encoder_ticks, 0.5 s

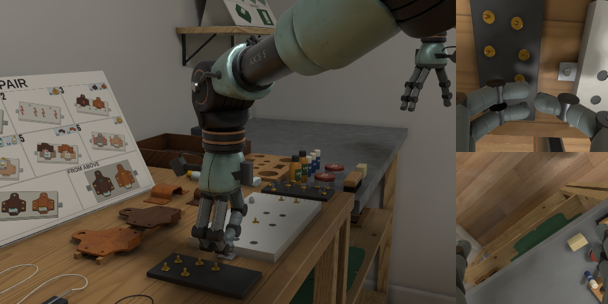R joints 25 0 82 0 -107 -90, 544 -236 180, 0 0 -100, 0 100 0, 126, tips 0 -75 146, 12 74 147, -12 74 147. L joints -19 42 90 42 -71 125, 317 475 37, 0 0 -100, 57 -82 0, 3, tips 0 11 129, 12 -10 131, -12 -9 131. Torso joints 917. Base. Camera -247 785 326, 85 -48 -22, -49 -87 0
2333,2047,2985,2047,825,1024,126,0,-75,146,12,74,147,-12,74,147,1836,2531,3075,2529,1235,3471,3,0,11,129,12,-10,131,-12,-9,131,917,0,0,2048

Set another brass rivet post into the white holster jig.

2333,2047,2986,2046,826,1024,126,0,-75,146,12,74,147,-12,74,147,1825,2544,3046,2548,1267,3450,3,0,11,130,12,-10,131,-12,-9,131,917,0,0,2048
